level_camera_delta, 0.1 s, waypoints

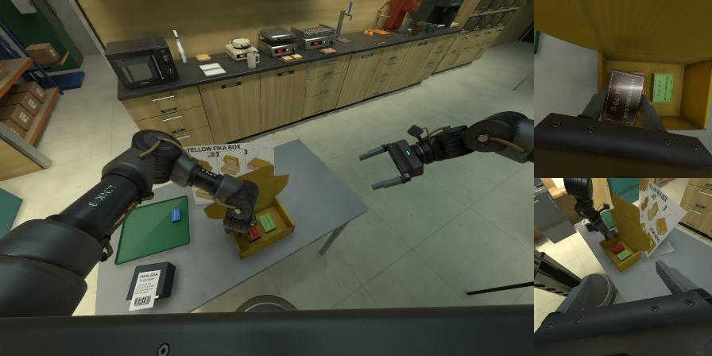R 329 427 383, -83 56 1, -1 -4 100, 110. L -103 676 309, -10 94 32, 95 0 30, 53. Base. Camera 807, 0 77 64, 100 0 0

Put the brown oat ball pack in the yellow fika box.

R500501500500500500500 L550500530500498500485 B500500500
